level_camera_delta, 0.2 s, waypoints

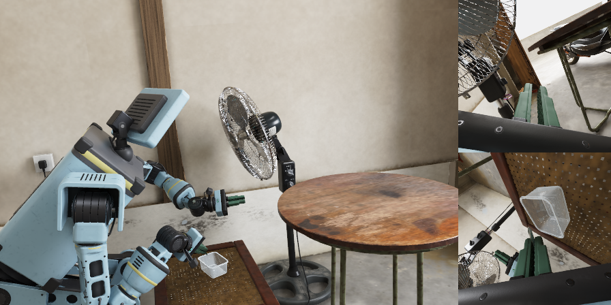R -150 687 1342, 42 58 70, -68 71 -19, 3. L 10 626 1671, 99 -10 -3, 4 62 -78, 10. Camera 1176, -2 24 97, 100 8 0

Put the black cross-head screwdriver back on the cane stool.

R481508496488505514497 L513502550500486494500
